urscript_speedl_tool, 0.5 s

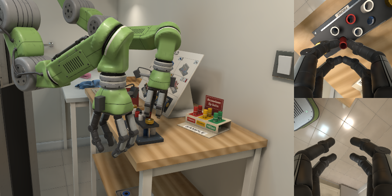R -72 272 539, 0 100 0, 83 0 -55, 28, tips 18 -22 147, 18 22 147, -18 22 147, -18 -22 147. L 34 264 775, -12 99 3, 23 0 97, 10, tips 18 13 146, 18 -13 146, -18 -6 144, -18 5 143. Base. Camera 346, 1 26 96, 100 -4 0

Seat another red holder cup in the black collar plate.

speedl(in_tool([0.000, 0.000, 0.000, 0.00, 0.00, 0.00]), a=5) # right
rq_move(197) # right
set_thumb([0.000, 0.000, 0.000]) # right
set_index([0.000, 0.000, 0.000]) # right
set_middle([0.000, 0.000, 0.000]) # right
set_ring([0.000, 0.000, 0.000]) # right
speedl(in_tool([0.007, 0.000, 0.002, -0.01, -0.20, -0.02]), a=5) # left
rq_move(255) # left
set_thumb([0.000, 0.000, 0.000]) # left
set_index([0.000, 0.000, 0.000]) # left
set_middle([0.000, 0.000, 0.000]) # left
set_ring([0.000, 0.000, 0.000]) # left
set_base([0.000, 0.000, 0.000])
